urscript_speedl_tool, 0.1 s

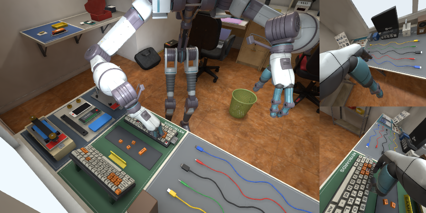R -42 676 509, 3 99 12, 77 5 -64, 8, tips 24 40 134, 25 82 139, 9 55 92. L 401 431 478, 0 100 0, -8 0 100, 119, tips 21 14 152, 30 -130 154, 6 -130 154. Base. Camera 722, -1 70 72, 100 1 0

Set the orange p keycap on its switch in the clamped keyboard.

speedl(in_tool([-0.206, -0.155, -0.005, -0.05, 0.03, -0.63]), a=5) # right
rq_move(241) # right
set_thumb([0.000, 0.000, 0.000]) # right
set_index([0.000, 0.000, 0.000]) # right
set_middle([0.000, 0.000, 0.000]) # right
speedl(in_tool([0.000, 0.000, 0.000, 0.00, 0.00, 0.00]), a=5) # left
rq_move(0) # left
set_thumb([0.000, 0.000, 0.000]) # left
set_index([0.000, 0.000, 0.000]) # left
set_middle([0.000, 0.000, 0.000]) # left
set_base([0.000, 0.000, 0.00])
